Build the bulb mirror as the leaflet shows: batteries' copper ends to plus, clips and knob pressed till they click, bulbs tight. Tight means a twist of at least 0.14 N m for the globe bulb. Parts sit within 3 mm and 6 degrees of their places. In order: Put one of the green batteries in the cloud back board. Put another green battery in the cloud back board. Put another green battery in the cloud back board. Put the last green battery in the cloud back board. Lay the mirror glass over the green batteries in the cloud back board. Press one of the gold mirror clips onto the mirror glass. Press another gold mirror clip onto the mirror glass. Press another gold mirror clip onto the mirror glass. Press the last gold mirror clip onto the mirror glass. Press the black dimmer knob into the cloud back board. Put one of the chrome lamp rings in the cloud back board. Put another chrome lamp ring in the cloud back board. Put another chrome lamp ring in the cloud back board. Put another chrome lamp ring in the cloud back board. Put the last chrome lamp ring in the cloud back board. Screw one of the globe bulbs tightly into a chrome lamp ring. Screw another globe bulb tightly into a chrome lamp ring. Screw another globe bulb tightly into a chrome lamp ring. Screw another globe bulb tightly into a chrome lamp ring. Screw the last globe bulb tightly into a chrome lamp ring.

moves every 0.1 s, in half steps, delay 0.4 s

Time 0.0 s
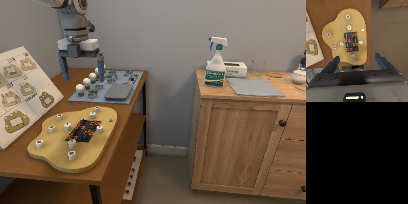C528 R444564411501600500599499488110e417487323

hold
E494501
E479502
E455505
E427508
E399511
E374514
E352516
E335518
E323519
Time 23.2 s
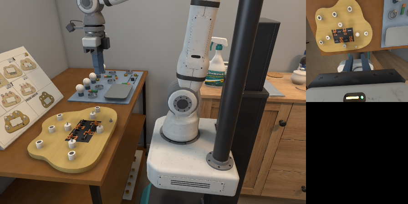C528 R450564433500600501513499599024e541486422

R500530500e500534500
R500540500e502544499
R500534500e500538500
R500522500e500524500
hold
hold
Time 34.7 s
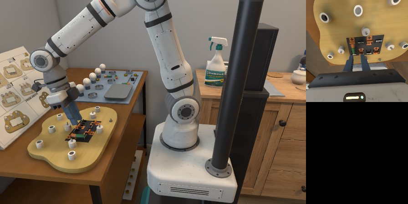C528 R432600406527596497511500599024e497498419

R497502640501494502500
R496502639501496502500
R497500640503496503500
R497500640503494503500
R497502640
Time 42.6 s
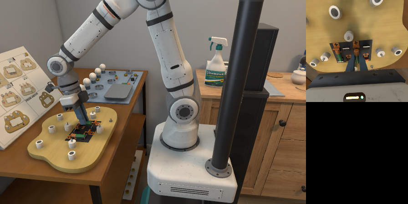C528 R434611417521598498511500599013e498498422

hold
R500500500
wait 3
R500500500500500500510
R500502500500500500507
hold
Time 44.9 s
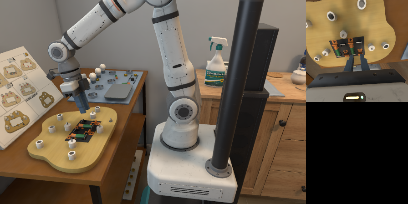C528 R434599425520598496518501598024e504496425

R508502636501532497500
R508502636501532497500
R507502634501532497500
R507502634501532497500
R508500636499532498500
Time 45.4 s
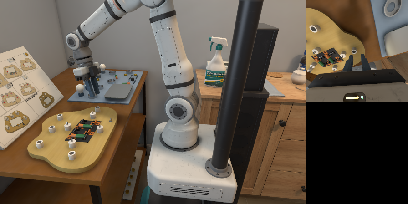C528 R436599458520597489544501590024e501498434

R506500637500532500500
R506502637500532500500
R508502636499532498500
R506502637499532498500
R506502637499532498500
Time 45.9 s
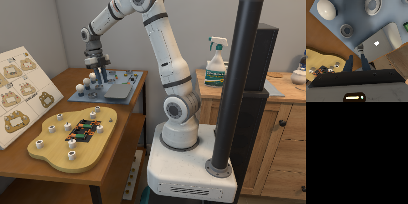C528 R438598492518597483567501574024e495503450

R506500637500532500500
R506502637500532500500
R505502635499532498500
R505510628499530498500
R505540598500522500500
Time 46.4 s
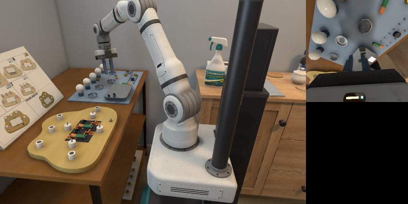C528 R439598527513596477585501552024e489514471

R503568559500514500500
R500568526
R498552510
R500528500
R499510498
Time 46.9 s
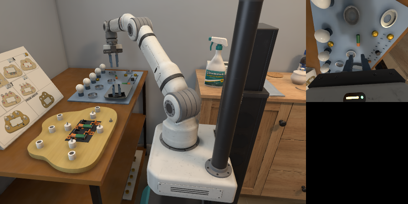C528 R441601558507596473596501528024e485537494

hold
hold
hold
R500512500
R503526501
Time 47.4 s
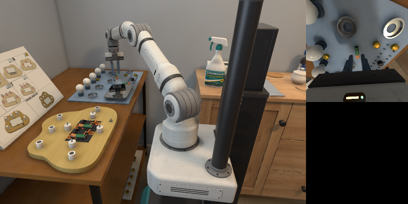C528 R441613562507596473597500526024e484542498

R503530501
R501524502
R500512500
R500506500
hold
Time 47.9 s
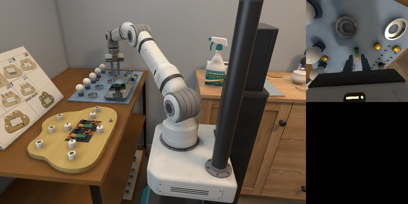C528 R441616562507596473597500526024e484543498

R500500500502502499476
hold
R500500500500500500500
R500500500
hold
hold
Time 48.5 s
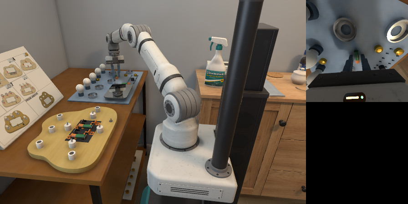C528 R441618562507596473597500526024e484543499

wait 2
R500478500
R499450498
R501414491500498500500
R498400475500494500500
R497422432500484500500
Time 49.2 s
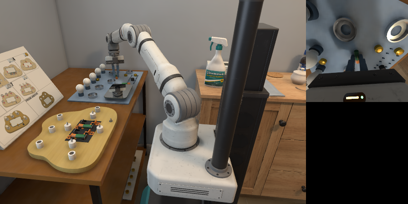C528 R441618562507596473597500526013e484543499

R494458389500476500500
R493484362500470500500
R492494358500470500500
R492500358500468500500
R493500360499468498500
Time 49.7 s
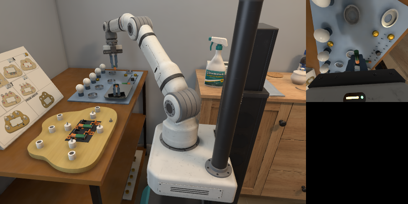C528 R441600553509596474595500533013e485534492

R493498360497468499500
R493498360498468501500
R492500358498470501500
R492500358500470500500
R491500361500468500500
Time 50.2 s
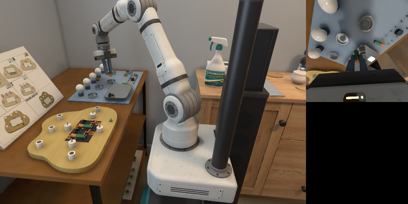C528 R439598517516596478582499557013e489512467

R491498361498468501500
R491500361497468499500
R491500361497470499500
R491500361498470501500
R489498361498470501500
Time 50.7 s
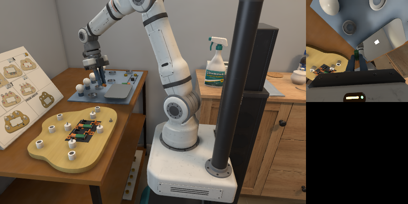C528 R437598482521596484563499578013e495502447

R488498359498468501500
R488498359497468499500
R488498359498468501500
R488502364498470501500
R489520383498474501500
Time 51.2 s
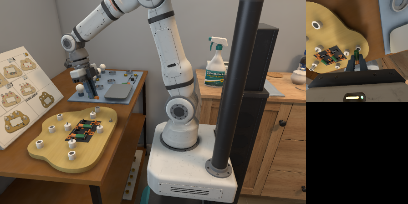C528 R435598446525596490540500592013e500498432

R492538410497480499500
R493548449
R496544480
R497528499500500500500
hold
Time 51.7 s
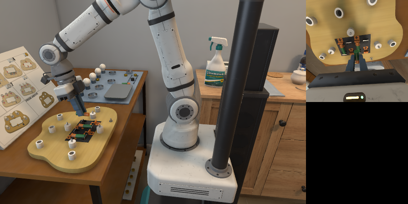C528 R434601414527596496514500599013e500497422

hold
hold
hold
R499510498
R500518500
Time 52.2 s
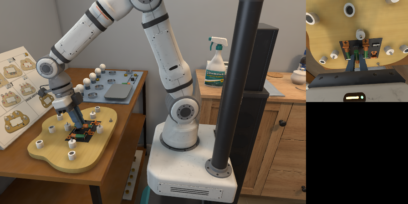C528 R433608409528596497511500599013e494499420

R500524500
R498522501
R500518500
R500512500
R500506500
hold
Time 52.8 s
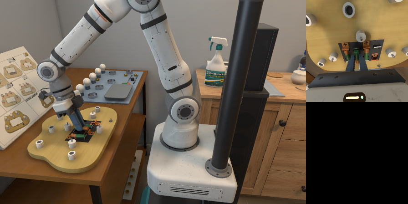C528 R433612409528596497511500599013e492500420

hold
hold
R500500500501500502510
R500498500500500500507
R500498500500500500500
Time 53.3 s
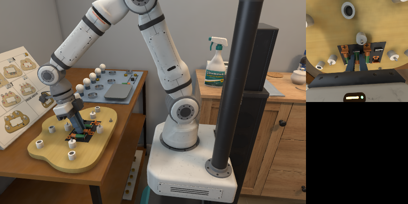C528 R433614409528596497511500599013e490501420

hold
hold
hold
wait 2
R500476500
R502452504
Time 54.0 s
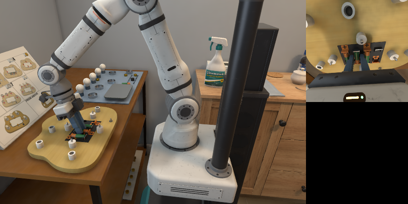C528 R433614409527596497511500599020e491501420

R508428523499498498500
R512426549498498496504
R520448589499496494500
R529478620501494491500
R532498636500494489500
R533502640500494489500
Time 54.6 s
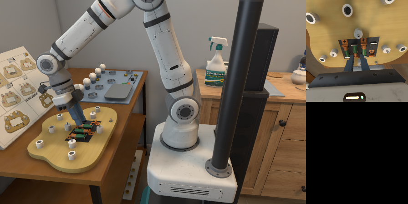C528 R433604412528596497511500599020e495499421

R533500640500494489500
R533500640502492488500
R533500640502492488500
R533502640502492488500
R532500643502494488500
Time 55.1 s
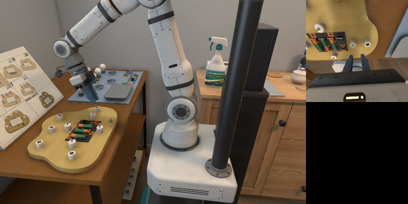C528 R441599443535593497507501600024e500497428

R532500643502494488500
R532500643502492488500
R533500640502492488500
R532500641502492488500
R532500643502492488500
